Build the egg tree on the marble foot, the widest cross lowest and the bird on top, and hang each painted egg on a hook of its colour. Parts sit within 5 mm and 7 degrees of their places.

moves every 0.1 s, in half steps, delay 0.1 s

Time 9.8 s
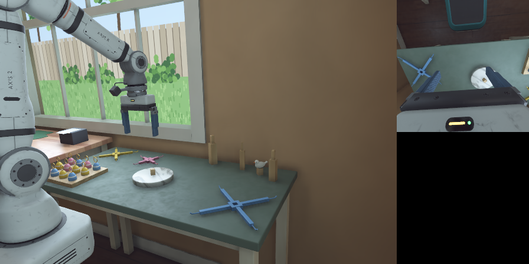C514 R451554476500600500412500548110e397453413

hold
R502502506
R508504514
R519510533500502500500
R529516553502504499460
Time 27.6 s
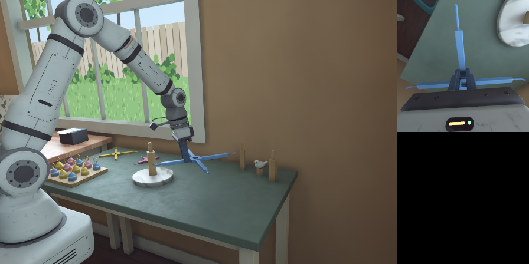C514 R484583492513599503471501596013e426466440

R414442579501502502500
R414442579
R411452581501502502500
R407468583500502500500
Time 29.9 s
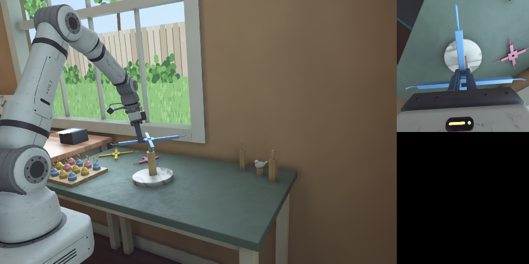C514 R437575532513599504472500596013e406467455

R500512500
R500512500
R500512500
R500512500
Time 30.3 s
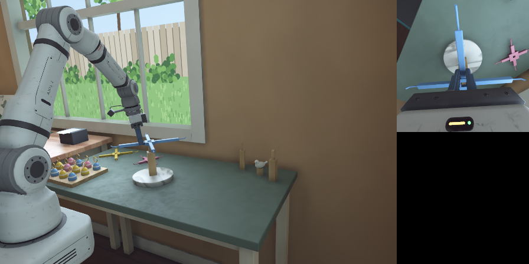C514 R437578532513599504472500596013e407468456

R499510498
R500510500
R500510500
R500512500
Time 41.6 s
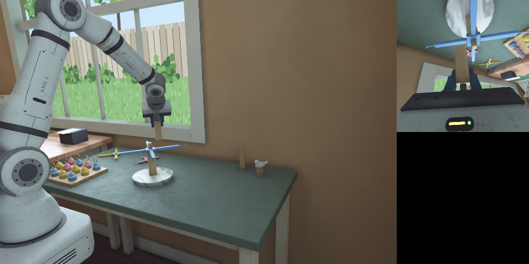C514 R452559538486576563403500478026e416462439

R471506504
R487506502500498500500
R496504501
hold
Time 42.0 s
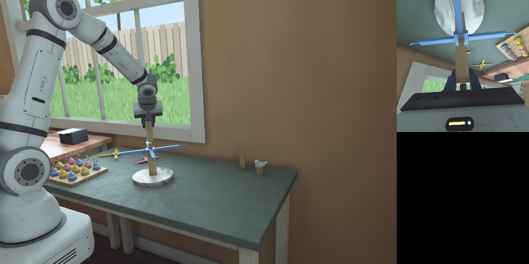C514 R445560539483577562404500473026e413462439

hold
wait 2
R500502500
R499506498
R497510500
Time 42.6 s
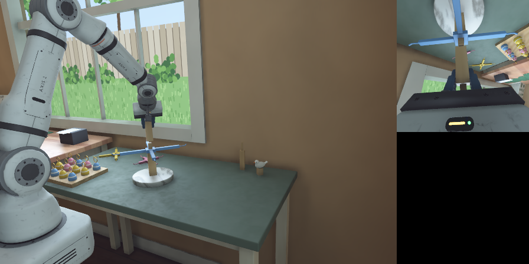C514 R445561539483577562404500473026e413462439

R497512500500498500500
R497512500
R500512500
R500512500
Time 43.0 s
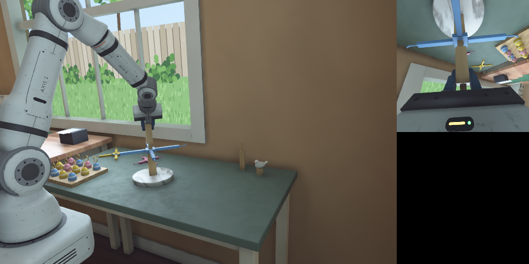C514 R444563539482577561404500472026e414462440

R500512500
R499510498
R499510498
R500512500
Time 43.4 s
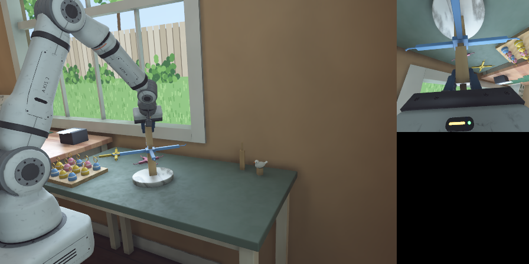C514 R444566539482577562404500472026e415463442

R500512500
R500510500
R500510500
R500512500
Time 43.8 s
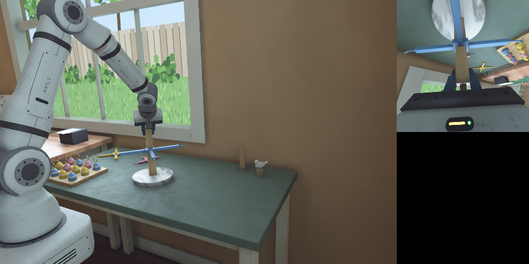C514 R444568539483577562404500472026e415464443

R500512500
R500510500
R500500500
hold
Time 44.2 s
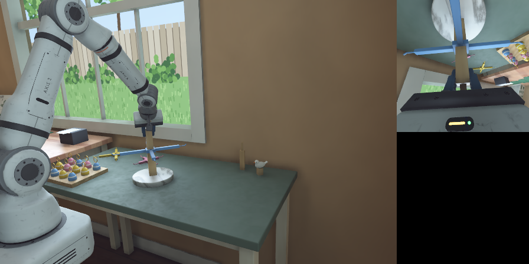C514 R444569539482577562404500472026e416464444

hold
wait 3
R500500500500500500527
hold
hold
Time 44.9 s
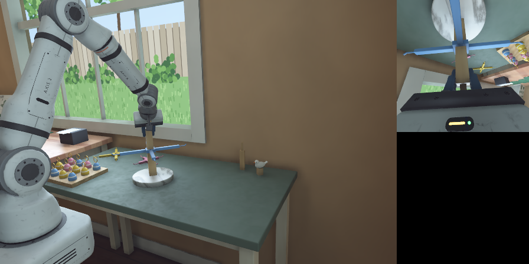C514 R444569539482577562404500472026e416464444

hold
hold
hold
hold
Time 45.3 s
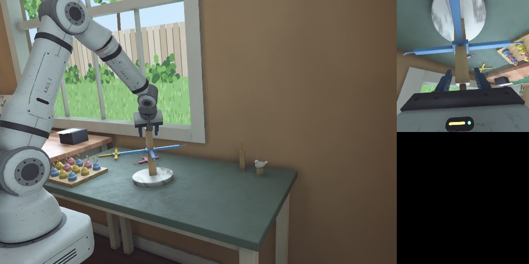C514 R444569539482577562404500472053e416464444

hold
R501490492
R504478485500500503500
R506468478
R506464481
R499454498499498498500
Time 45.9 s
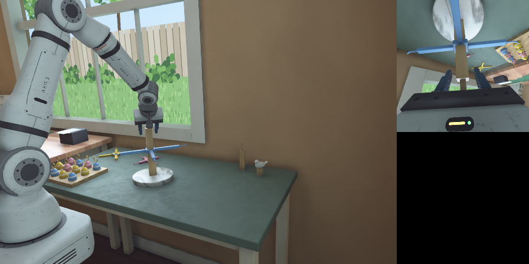C514 R445566536482577561404499472053e415462440

R491450522496498498487
R481458549493498498500
R470474567492498499500
R455498581490500497500
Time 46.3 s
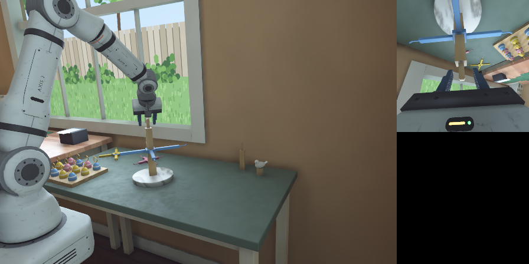C514 R443556540482579559404500471043e412461439

R445520588488502497500
R436542592486502495500
R435556593485502496500
R432564590485502496500
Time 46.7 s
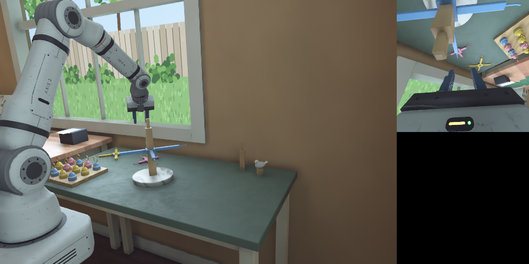C514 R432559557484584552404500472040e410466451

R431566588486502495500
R430566587489502496500
R429564585492502499500
R426566582494500499500
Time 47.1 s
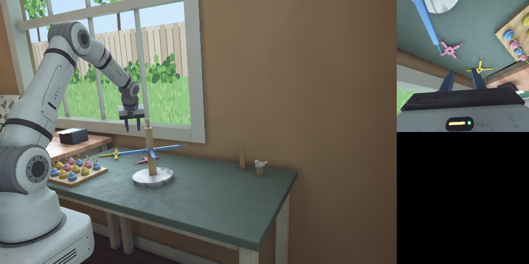C514 R418573576488590543404500473040e406478470

R424568579497500500500
R421572578
R423572577500500500500
R426570575500498500500
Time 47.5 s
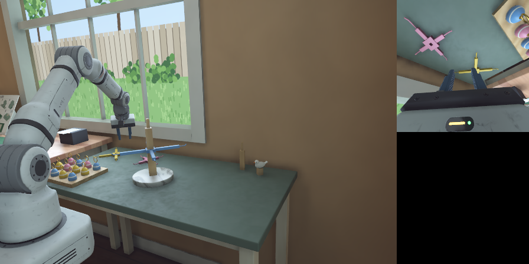C514 R402587593489591540404500474040e399494486

R428566571
R440558560
R451546548
R469530533
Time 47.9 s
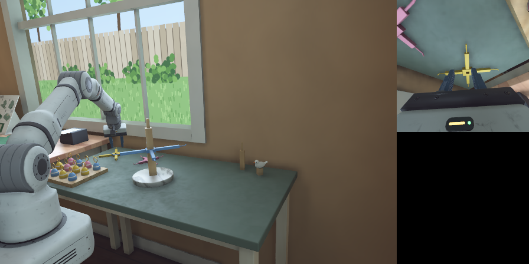C514 R387601607489591539404500473040e392514498

R480518520
R492506509
hold
R500498500
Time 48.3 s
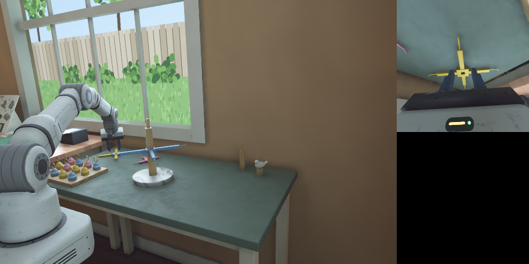C514 R382606612489591539404500473040e390523501

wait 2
R501510504
R500522510499498498500
R499540518
R497548522
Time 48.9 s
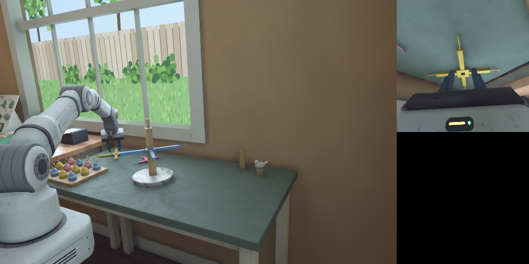C514 R382608613489591539404500472040e390525502

R497542520
R498526511
R499510506
hold
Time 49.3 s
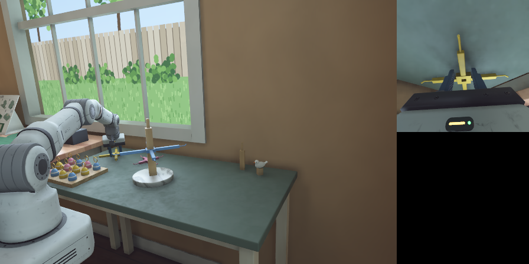C514 R381616617489592539404500472040e389537504

R500500500
R499500498500500500469
hold
R500500500
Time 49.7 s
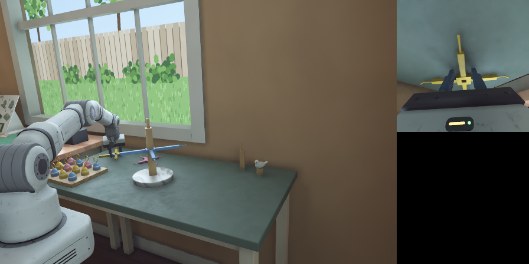C514 R381617617489591539404500472038e389538505

hold
hold
hold
R500498500500500500494
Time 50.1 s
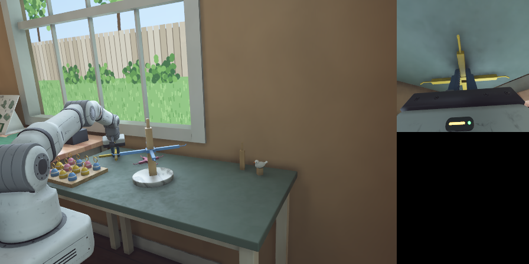C514 R381617617489592539404500472013e389538505

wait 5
R500488500
R502474499
R510454487
R521438475
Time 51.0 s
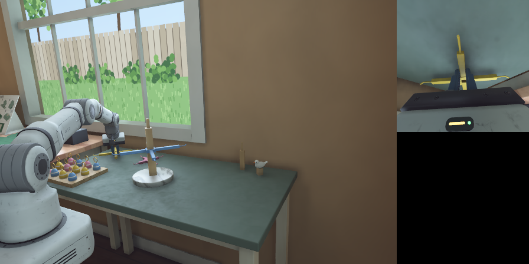C514 R381613617489592539404500472013e389537504

R537420455497500500500
R548410440494500499500
R555406430
R558408424496500498500
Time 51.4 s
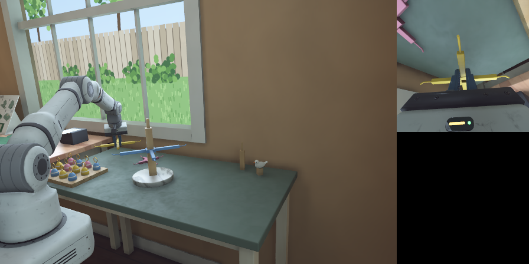C514 R389597607489592537404500472013e393516498

R561414420
R561416418497500500500
R561420415
R562420412
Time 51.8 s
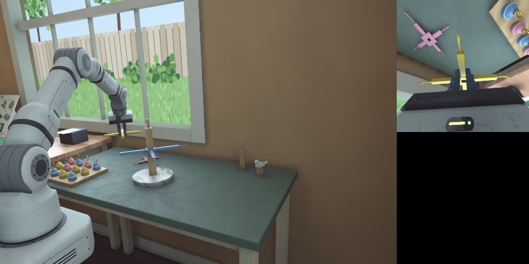C514 R402579590490593536404500472013e399493485

R560422413
R559420412500500500500
R559418414
R559416414
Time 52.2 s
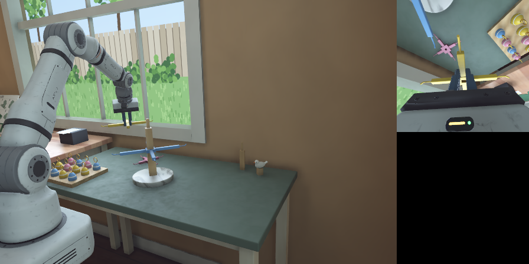C514 R415563572490592537404500472013e403476469

R559420414
R562426412500500500500
R567438406
R571454400
